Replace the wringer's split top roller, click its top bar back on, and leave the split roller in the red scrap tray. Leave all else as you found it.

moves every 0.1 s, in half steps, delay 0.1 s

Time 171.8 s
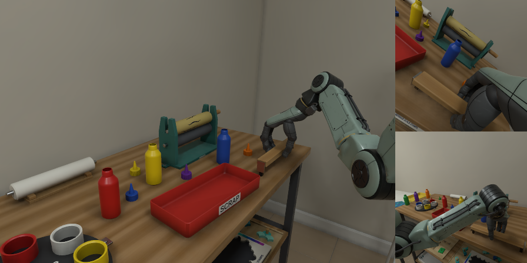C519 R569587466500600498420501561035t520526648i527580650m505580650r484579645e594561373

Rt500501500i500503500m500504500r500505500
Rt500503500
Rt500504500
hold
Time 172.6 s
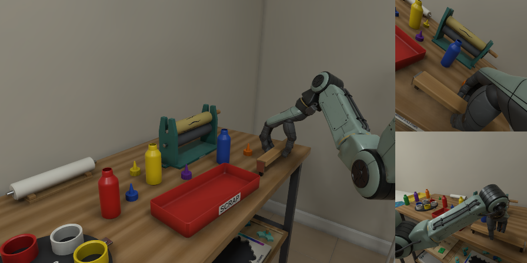C519 R569586466500600498420501561038t520528648i527584650m505585650r484585645e594560373

R496448502502500501500t500492500i500508500m500508500r500508500
R490444501504500505500t500490500i500510500m500510500r500510500
R477446500510500515500
R463450504517500523500
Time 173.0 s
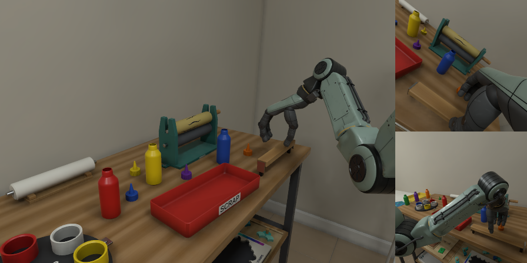C519 R567575467497600501420497560056t520519648i527594650m505594650r483595646e594559376

R446452506522500526500
R431452509522500529500
R416454514520500525500
R408458516516500521500
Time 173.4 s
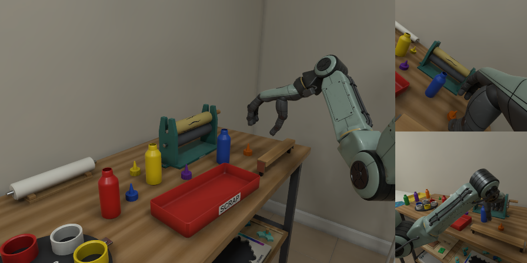C519 R553563469477596516424472558060t520517648i527595650m505596650r483597645e593561373

R399462518511500513500
R397466519505500507500
R395472523502500504500
R394478524
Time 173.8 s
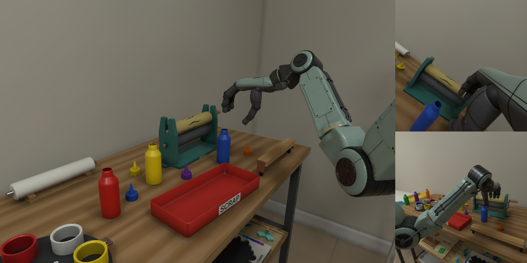C519 R531555473469593522426462556060t520517648i527595650m505596650r483597645e586559375

R392486523
R396494524503502502500
R408506523507502504500
R425520522506500506500t500502500i500498500m501498500r500498500
